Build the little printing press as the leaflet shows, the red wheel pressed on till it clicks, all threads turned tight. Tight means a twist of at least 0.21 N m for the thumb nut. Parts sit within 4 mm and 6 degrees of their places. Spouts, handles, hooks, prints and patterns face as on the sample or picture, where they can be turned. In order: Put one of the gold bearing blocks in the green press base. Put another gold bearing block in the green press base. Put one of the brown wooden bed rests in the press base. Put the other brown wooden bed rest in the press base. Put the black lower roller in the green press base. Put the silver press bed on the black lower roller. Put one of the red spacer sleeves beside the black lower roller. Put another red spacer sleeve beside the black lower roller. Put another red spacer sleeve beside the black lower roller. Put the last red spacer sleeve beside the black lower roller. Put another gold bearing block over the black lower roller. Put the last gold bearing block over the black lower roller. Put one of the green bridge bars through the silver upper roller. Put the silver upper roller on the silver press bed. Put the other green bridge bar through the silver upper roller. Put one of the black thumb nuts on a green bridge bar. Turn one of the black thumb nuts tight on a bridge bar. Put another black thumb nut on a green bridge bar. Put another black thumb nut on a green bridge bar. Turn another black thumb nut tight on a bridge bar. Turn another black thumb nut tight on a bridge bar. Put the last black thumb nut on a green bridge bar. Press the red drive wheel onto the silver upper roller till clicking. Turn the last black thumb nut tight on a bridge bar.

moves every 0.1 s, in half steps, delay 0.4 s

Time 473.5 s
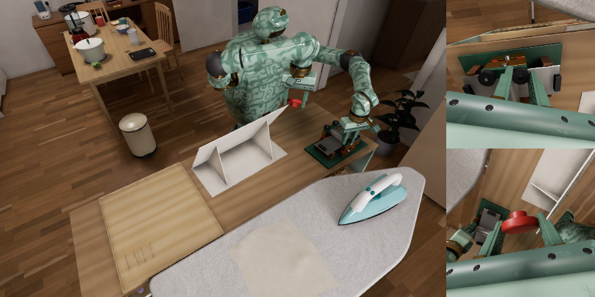C546 R562642442500600500405500532054e493606458 L626698442500600500400500493027e639641514

L500500502500610500500
L500500502500610500500
R500498502 L500500502500610500500
L500500502500610500500
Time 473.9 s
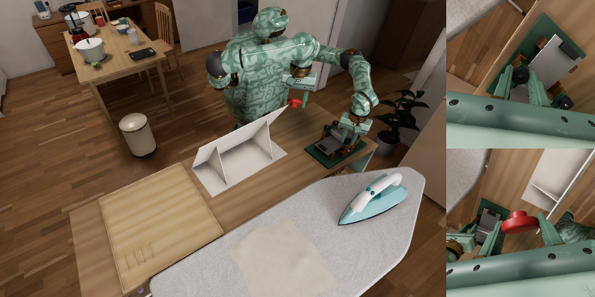C546 R562642442500600500405500532054e493606458 L626698442500600500425500566027e638640514

L500500502498610502500
L500500502498608502500
L500500502498604500500
L500500502500580500500
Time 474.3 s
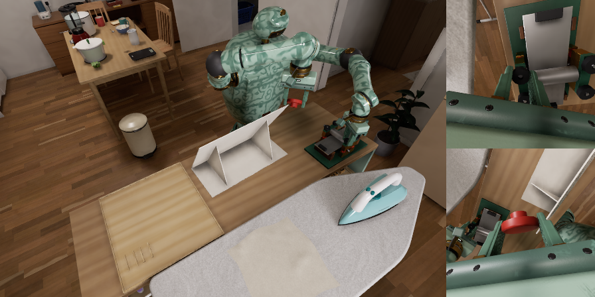C546 R562642442500600500405500532054e493606458 L626698442500600500495500600027e638639514

L500500502500552500500
L500500502500526500500
hold
hold
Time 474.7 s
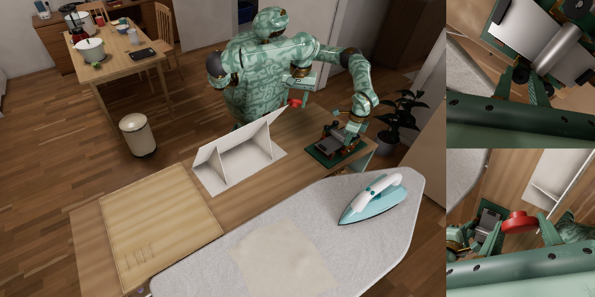C546 R562642442500600500405500532054e493606458 L626698442500600500568500574027e638638514

L500500502500488500511
L500500502500470500500
L500500502500438500500
L500498502500410500500
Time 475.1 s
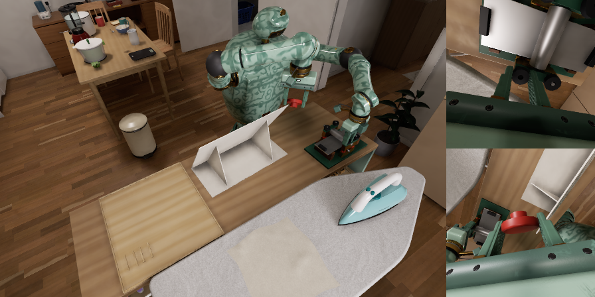C546 R562642442500600500405500532054e493606458 L626698442500600500583500555027e637638514

L500498502500398500500
L500498502500394500500
L500498500500392500500
L498498500500392500500
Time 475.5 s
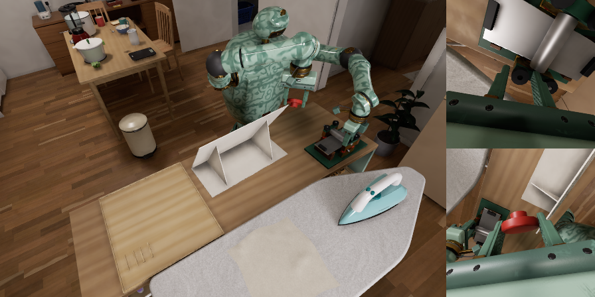C546 R562642442500600500405500532054e493606458 L626699442500600500568500573038e638638514

L498498500500392500500
L500498502500394500500
L500500502502394500500
L500500502502394500500
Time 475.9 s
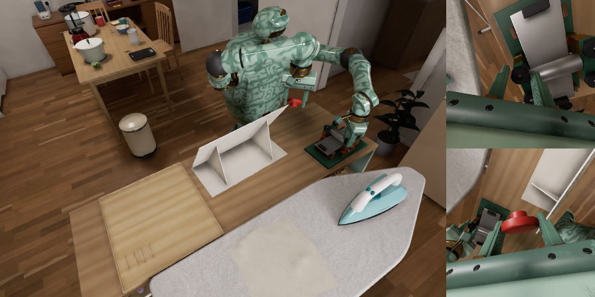C546 R562642442500600500405500532054e493606458 L626699443500600500498500600038e638638514

L500498500500392498500e502508500
L500498502500394498500
L498500502500394500500
L498500502500394500500
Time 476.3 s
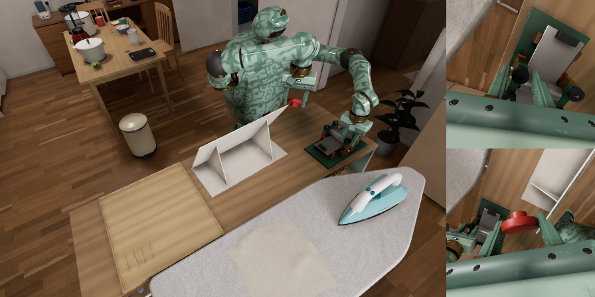C546 R562642442500600500405500532054e493606458 L626699442500600500428500569038e638639514

L500498500500392500500
L500498500500394500500
L500498502502392500500
L500500502502394500500
